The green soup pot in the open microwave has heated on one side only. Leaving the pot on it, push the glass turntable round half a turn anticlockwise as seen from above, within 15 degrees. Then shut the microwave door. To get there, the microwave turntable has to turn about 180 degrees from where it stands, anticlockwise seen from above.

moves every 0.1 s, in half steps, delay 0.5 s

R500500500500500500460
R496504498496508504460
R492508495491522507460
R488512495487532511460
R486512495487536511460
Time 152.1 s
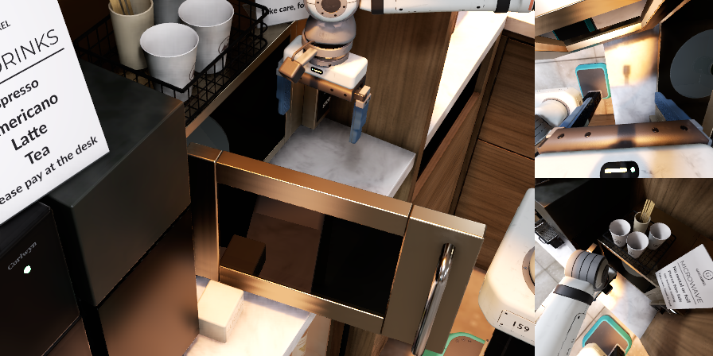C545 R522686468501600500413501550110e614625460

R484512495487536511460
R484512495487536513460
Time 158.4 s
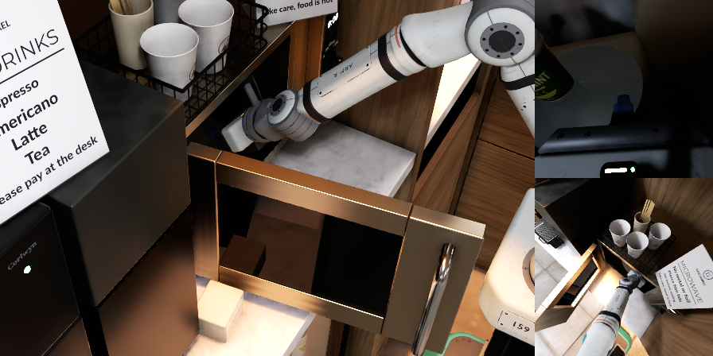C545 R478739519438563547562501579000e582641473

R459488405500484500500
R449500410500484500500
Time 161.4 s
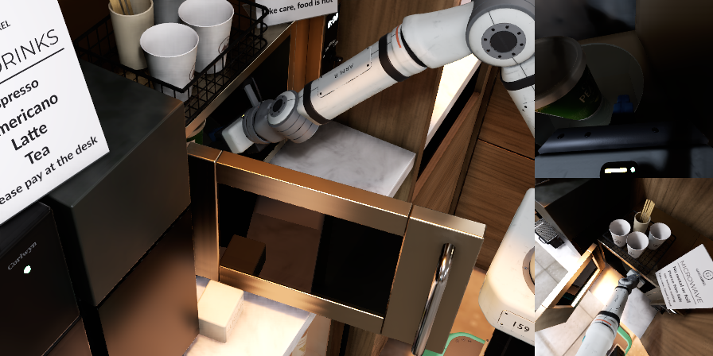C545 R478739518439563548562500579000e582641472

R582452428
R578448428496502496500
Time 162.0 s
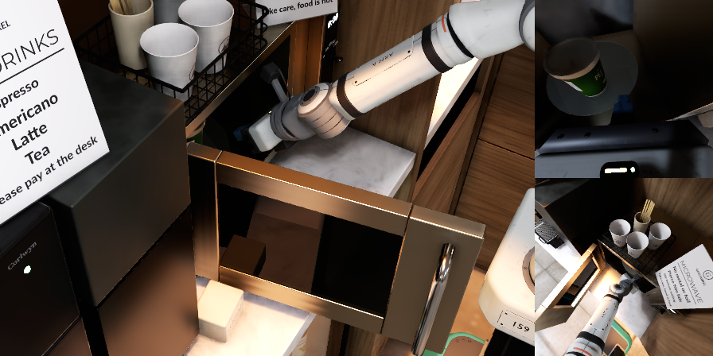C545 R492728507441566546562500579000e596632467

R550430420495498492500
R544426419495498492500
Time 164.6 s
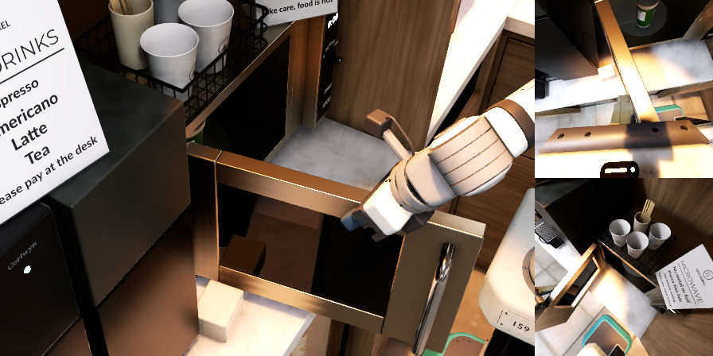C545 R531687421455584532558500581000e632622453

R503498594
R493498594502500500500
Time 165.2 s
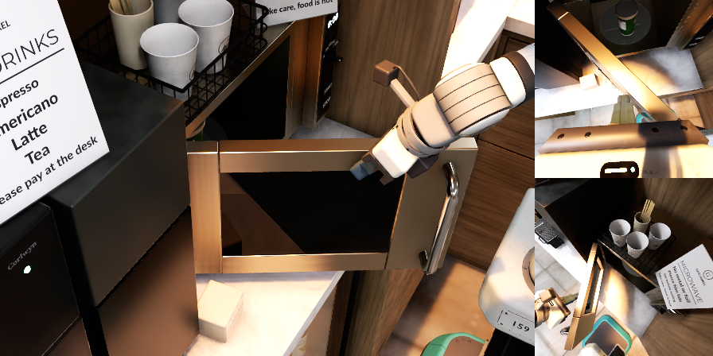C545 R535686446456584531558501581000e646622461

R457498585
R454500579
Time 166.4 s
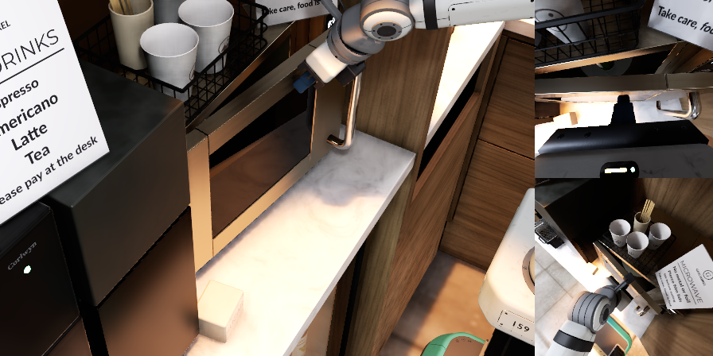C545 R514687492456584531558500581000e632622459

hold
hold
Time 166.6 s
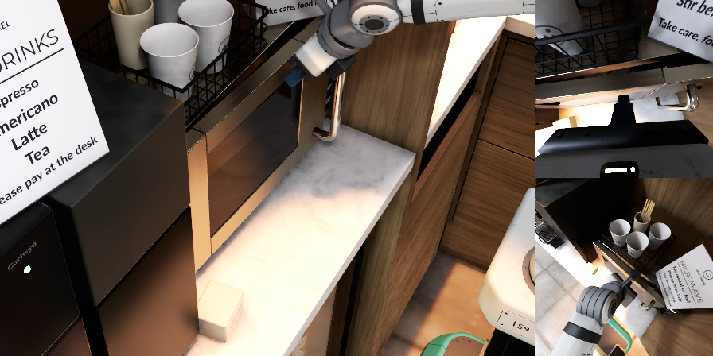C545 R511686495456584531558500581000e628623459

R517490487502500502540
R542480471502500502540
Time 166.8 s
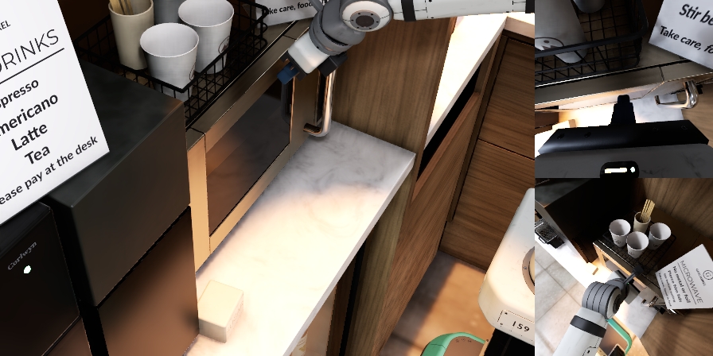C545 R508686497456584531558500581000e624623460

R570470451500500500540
R583464442500500500540
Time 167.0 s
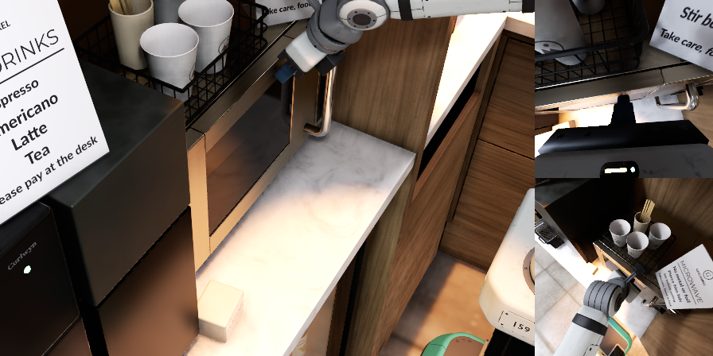C545 R508686497456584531558500581000e624623461

R581466442500500500540
R578468446500500500540
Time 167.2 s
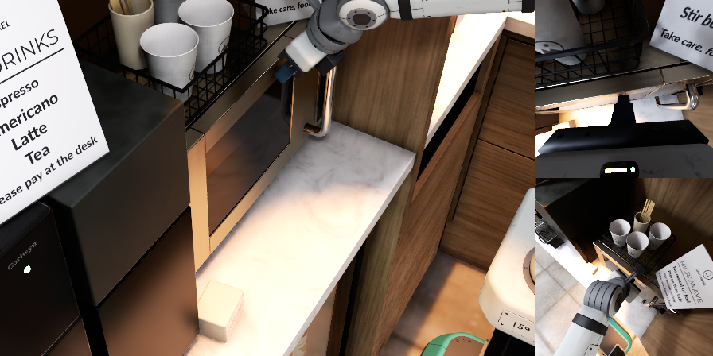C545 R508686496456584531558500581000e625623460

R566474455500500498540
R547480467498500498540
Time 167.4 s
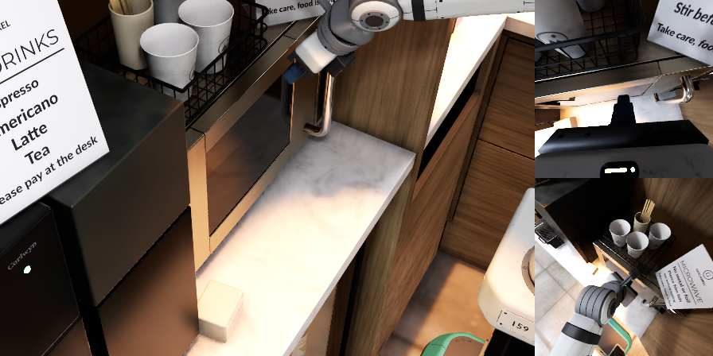C545 R513684493455584532558500581002e629622459

R523492482498500498540
R508496495500500500540
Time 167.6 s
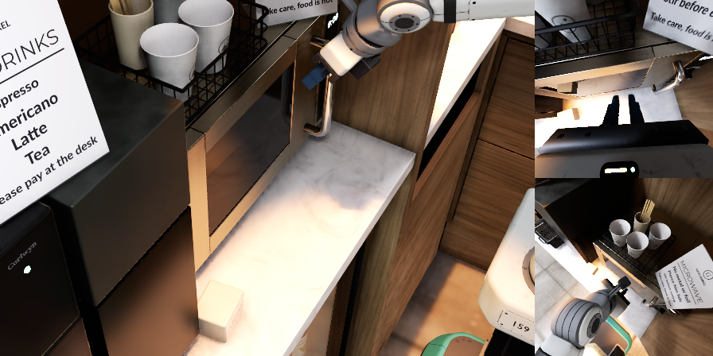C545 R524679485455583532558500581025e642622457

R500500500500500500540
R498500500500500500540
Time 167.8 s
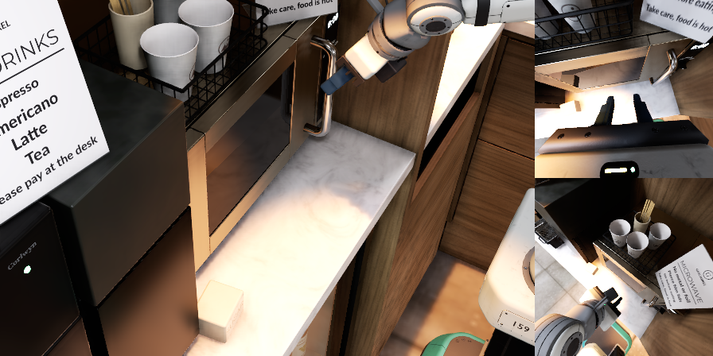C545 R530677482455583532558500581038e647622457

hold
hold
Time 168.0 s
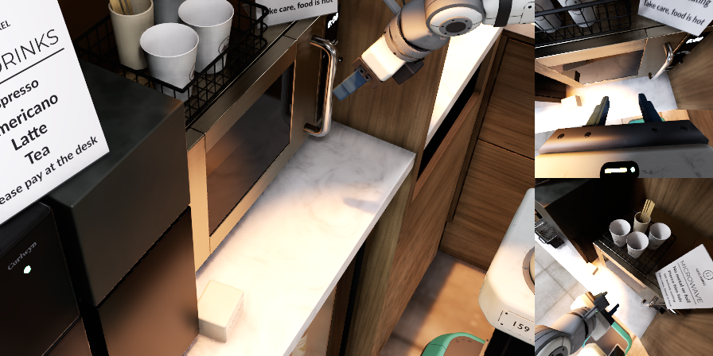C545 R534675479455584532558500581056e652623457

hold
hold
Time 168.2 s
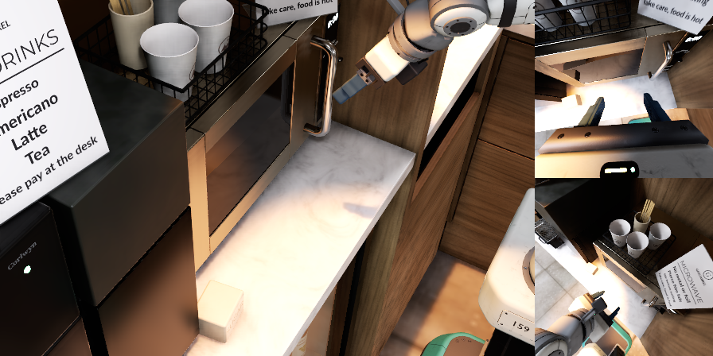C545 R534675479455584532558500581074e653623457

hold
hold
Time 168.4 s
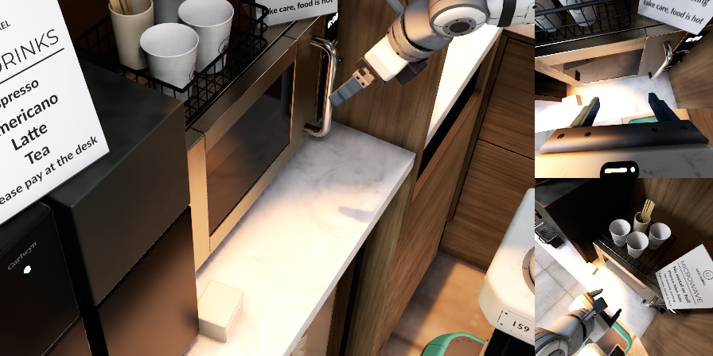C545 R534675479455584532558500581092e653623457

hold
hold
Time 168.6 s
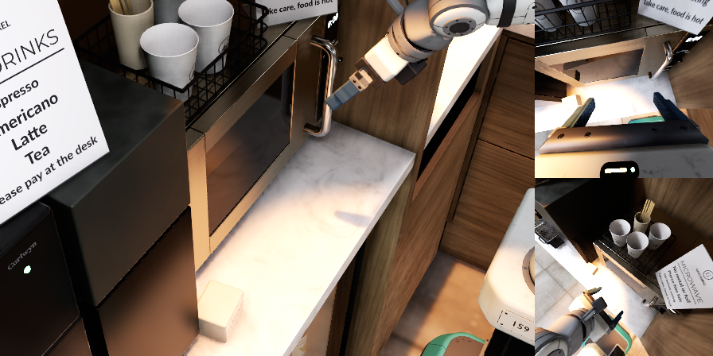C545 R534675478455584532558500581110e653623457

hold
hold
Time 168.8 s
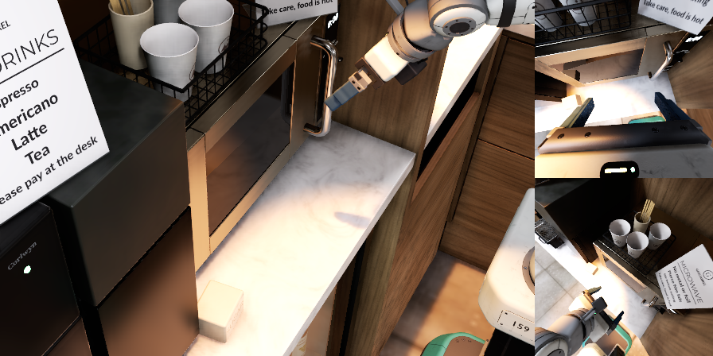C545 R534675478455584532558500581110e653623457

hold
hold
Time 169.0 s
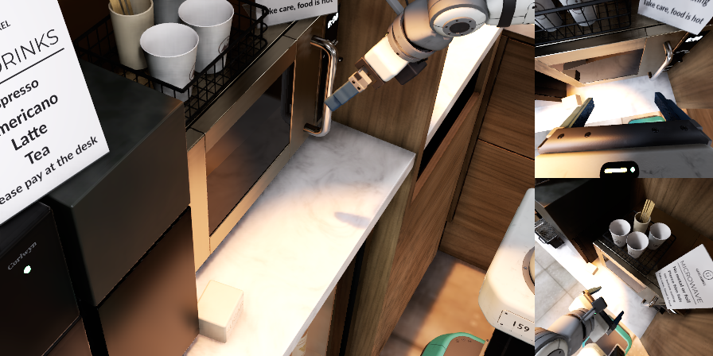C545 R534675478455584532558500581110e653623457

hold
hold
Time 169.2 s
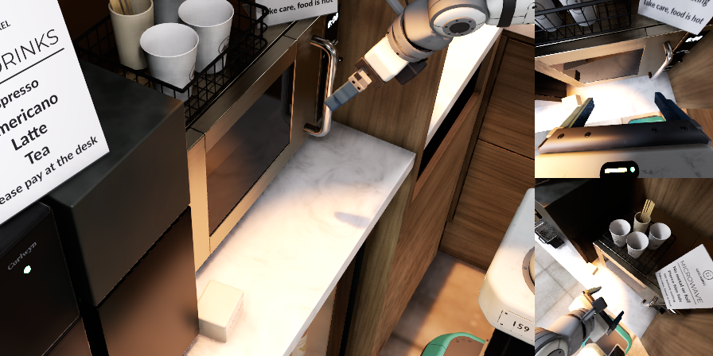C545 R534675478455584532558500581110e653623457

hold
hold
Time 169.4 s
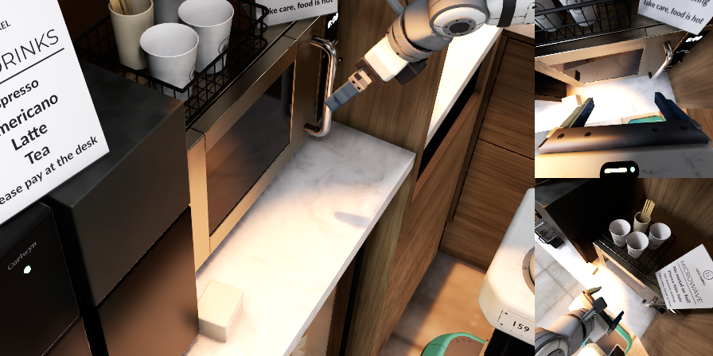C545 R534675478455584532558500581110e653623457

done
